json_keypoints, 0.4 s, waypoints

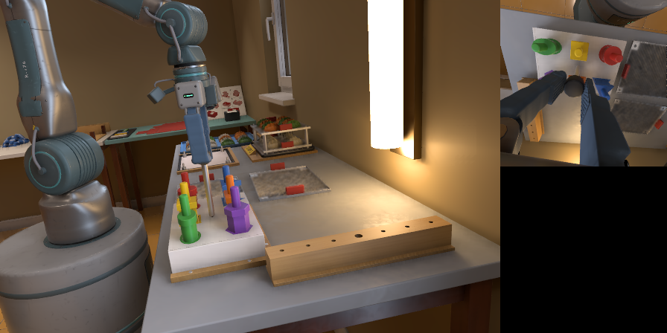R 317 -191 182, 1 1 -100, 32 95 2, 30. Base. Camera 197 -886 336, 28 92 -26, 94 -32 -11
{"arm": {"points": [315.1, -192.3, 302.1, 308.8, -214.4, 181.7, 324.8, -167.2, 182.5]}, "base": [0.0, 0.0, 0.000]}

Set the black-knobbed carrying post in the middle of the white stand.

{"arm": {"points": [323.2, -199.6, 300.9, 316.2, -203.6, 180.8, 334.7, -196.2, 181.1]}, "base": [-0.1, -0.5, 0.000]}
